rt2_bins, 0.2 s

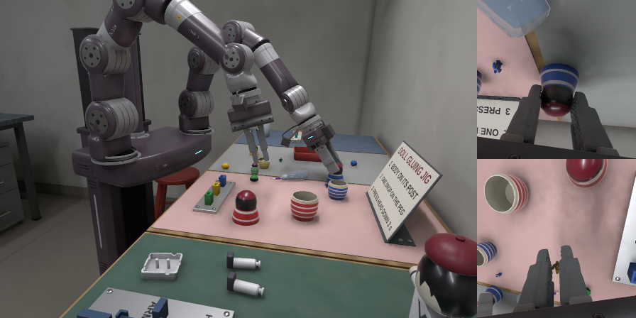R 463 -119 111, 27 5 -96, -85 -46 -26, 13. L 592 114 40, 59 -1 -80, 1 100 -1, 36. Base. Camera 749 -762 324, -45 84 -30, 88 48 1

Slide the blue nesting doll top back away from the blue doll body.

0 130 127 134 130 124 128 226 128 128 128 128 128 128 129 128 128 128
